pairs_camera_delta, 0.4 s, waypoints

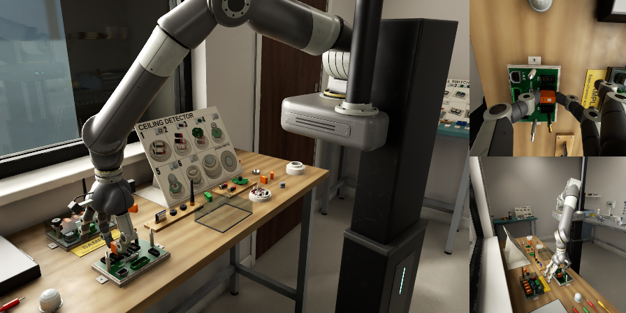R -297 215 883, -4 94 34, -78 -24 58, 22, tips 0 -23 175, 30 96 176, 0 21 177, -30 94 176. Base. Camera 550, 1 -95 -32

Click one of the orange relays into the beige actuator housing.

position x=-1 y=+11 z=+3 rotation rx=+0.4 ry=+0.1 rz=+0.7 grip=-15 thumb thumb_x=+0 thumb_y=+33 thumb_z=-16 index index_x=+0 index_y=+0 index_z=+0 middle middle_x=+0 middle_y=-48 middle_z=-30 | base forward=+0 left=+0 turn_left=+0.0
